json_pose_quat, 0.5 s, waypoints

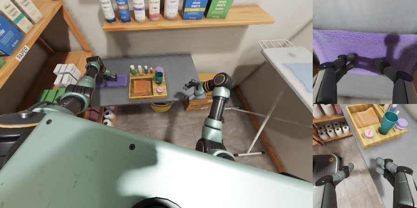R 527 -63 160, 14 58 -81, 99 -3 15, 51, tips 0 -35 145, 12 33 147, -12 34 146. L 593 547 29, 24 3 -97, -31 95 -5, 47, tips 0 33 145, 12 -31 147, -12 -32 146. Base. Camera 116 18 728, 44 12 -89, 26 -97 0
{"right": {"position": [0.527, -0.063, 0.160], "rotation": [0.162, -0.666, -0.678, -0.267], "gripper": 0.051, "thumb": [0.000, -0.035, 0.145], "index": [0.012, 0.033, 0.147], "middle": [-0.012, 0.034, 0.146]}, "left": {"position": [0.593, 0.547, 0.029], "rotation": [0.121, -0.160, 0.980, -0.006], "gripper": 0.047, "thumb": [0.000, 0.033, 0.145], "index": [0.012, -0.031, 0.147], "middle": [-0.012, -0.032, 0.146]}, "base": [0.000, 0.000, 0.000]}

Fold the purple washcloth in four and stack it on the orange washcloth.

{"right": {"position": [0.526, -0.063, 0.160], "index": [0.012, 0.033, 0.146]}, "left": {"position": [0.593, 0.547, 0.019], "rotation": [0.122, -0.160, 0.980, -0.005], "index": [0.012, -0.032, 0.146]}}
